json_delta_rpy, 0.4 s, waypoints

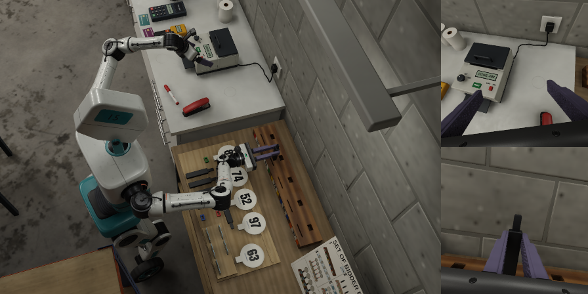R 732 -224 150, 97 -24 0, -24 -97 0, 25. L 618 292 361, 61 9 -79, 14 -99 0, 128. Base. Camera -86 -936 2058, 27 39 -88, 86 -51 4

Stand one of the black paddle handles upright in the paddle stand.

{"right": {"position": {"x": 36.8, "y": -8.8, "z": -8.6}, "rotation": {"roll": 0.1, "pitch": 0.2, "yaw": 0.2}, "grip": 0.00}, "left": {"position": {"x": 0.0, "y": 0.1, "z": 0.0}}, "base": {"forward": 0.0, "left": -0.1, "turn_left": 0.0}}
